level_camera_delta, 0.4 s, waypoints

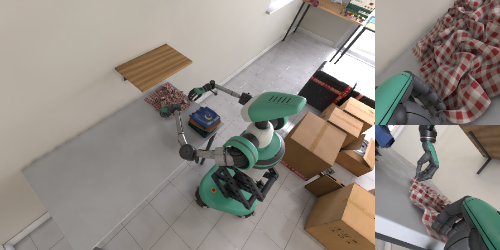R 183 1225 1171, -52 80 -30, -70 -60 -40, 31, tips 15 24 124, 21 70 125, 4 71 125, -13 70 122, -28 72 109. L -23 1196 957, 2 100 -1, 68 -2 -73, 0, tips 15 -43 122, 21 -57 125, 5 -56 124, -12 -53 122, -28 -55 109. Base. Camera 1225, 9 80 59, 99 -11 0

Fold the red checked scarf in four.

R500502501500500499494t501503500i500497500m500498500r500495500l500496500 L500500500500500500501t501496498i499505499m500500500r500500500l500500500 B500500500
